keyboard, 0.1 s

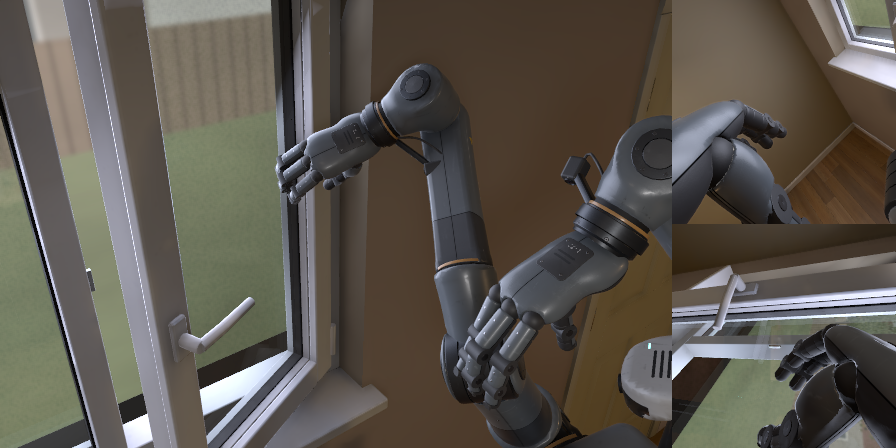R -36 405 840, -39 74 54, -83 -3 -55, 48, tips 17 15 124, 26 78 125, 6 79 124, -16 80 121. L 182 409 467, 0 100 0, 91 0 42, 96, tips 17 13 122, 29 -106 124, 6 -107 125, -18 -107 121. Camera 2280, 0 49 87, 100 0 0

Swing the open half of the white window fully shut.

R> a2 f2 w2 i4 q1 j1
